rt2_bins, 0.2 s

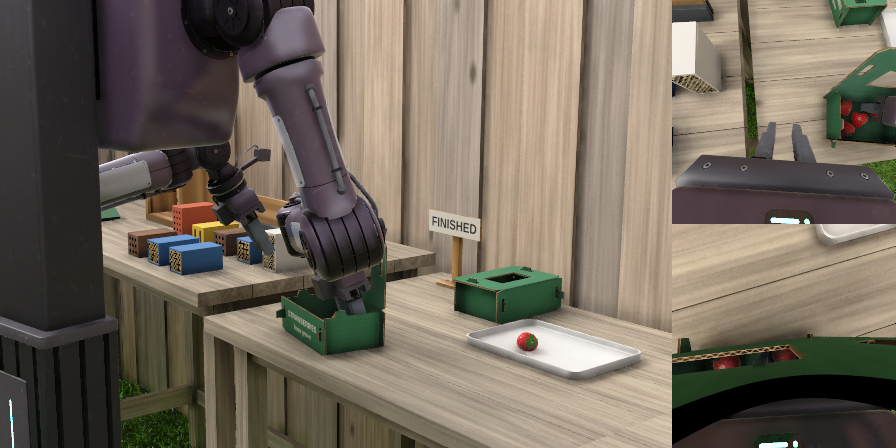R 406 -104 22, 24 -21 -95, -42 -90 9, 39. L 425 138 131, 46 -20 -87, -40 -92 0, 22. Base. Camera -759 -1068 480, 74 65 -18, 66 -75 0

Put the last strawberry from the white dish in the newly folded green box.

0 128 131 149 136 125 131 165 128 128 128 128 128 128 203 128 128 128
